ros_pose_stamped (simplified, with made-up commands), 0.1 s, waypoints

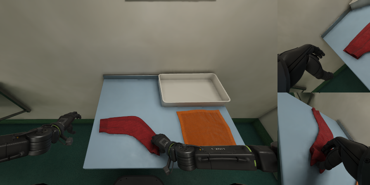R 299 -92 14, 6 5 -100, 78 62 8, 34, tips 12 14 104, 18 60 105, 4 60 105, -10 59 102, -24 75 91. L 378 309 102, 17 -2 -98, -98 7 -17, 60, tips 13 -3 104, 18 -76 105, 3 -76 105, -11 -75 103, -22 -75 92. Base. Head 0 52. Camera 127 1 675, 62 0 -78, 0 -100 0
right_pose: {position: {x: 0.2987, y: -0.0918, z: 0.0141}, orientation: {x: 0.436, y: 0.899, z: 0.037, w: 0.016}}
right_gripper: {position: 0.0337}
right_thumb: {thumb_x: 0.0122, thumb_y: 0.0139, thumb_z: 0.1041}
right_index: {index_x: 0.0177, index_y: 0.0604, index_z: 0.1053}
right_middle: {middle_x: 0.0038, middle_y: 0.0598, middle_z: 0.1052}
right_ring: {ring_x: -0.0104, ring_y: 0.0593, ring_z: 0.1022}
right_little: {little_x: -0.0236, little_y: 0.0750, little_z: 0.0913}
left_pose: {position: {x: 0.3778, y: 0.3091, z: 0.1018}, orientation: {x: -0.680, y: 0.728, z: -0.065, w: 0.058}}
left_gripper: {position: 0.0598}
left_thumb: {thumb_x: 0.0129, thumb_y: -0.0032, thumb_z: 0.1040}
left_index: {index_x: 0.0177, index_y: -0.0757, index_z: 0.1053}
left_middle: {middle_x: 0.0033, middle_y: -0.0756, middle_z: 0.1051}
left_ring: {ring_x: -0.0107, ring_y: -0.0754, ring_z: 0.1026}
left_little: {little_x: -0.0223, little_y: -0.0746, little_z: 0.0917}
base: {forward: 0.0000, left: 0.0000, turn_left: 0.000}
head: {pan: 0.000, tilt: 0.899}

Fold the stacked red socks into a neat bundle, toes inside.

right_pose: {position: {x: 0.3020, y: -0.0885, z: 0.0121}, orientation: {x: 0.436, y: 0.899, z: 0.032, w: 0.015}}
right_gripper: {position: 0.0229}
right_thumb: {thumb_x: 0.0122, thumb_y: 0.0191, thumb_z: 0.1041}
right_index: {index_x: 0.0177, index_y: 0.0540, index_z: 0.1054}
right_middle: {middle_x: 0.0038, middle_y: 0.0534, middle_z: 0.1052}
right_ring: {ring_x: -0.0104, ring_y: 0.0527, ring_z: 0.1023}
right_little: {little_x: -0.0235, little_y: 0.0751, little_z: 0.0913}
left_pose: {position: {x: 0.3788, y: 0.3096, z: 0.1019}, orientation: {x: -0.680, y: 0.728, z: -0.065, w: 0.058}}
left_gripper: {position: 0.0592}
left_thumb: {thumb_x: 0.0127, thumb_y: -0.0040, thumb_z: 0.1049}
left_index: {index_x: 0.0177, index_y: -0.0758, index_z: 0.1052}
left_middle: {middle_x: 0.0032, middle_y: -0.0751, middle_z: 0.1051}
left_ring: {ring_x: -0.0106, ring_y: -0.0755, ring_z: 0.1028}
left_little: {little_x: -0.0229, little_y: -0.0775, little_z: 0.0904}
base: {forward: 0.0002, left: -0.0004, turn_left: 0.000}
head: {pan: -0.002, tilt: 0.899}
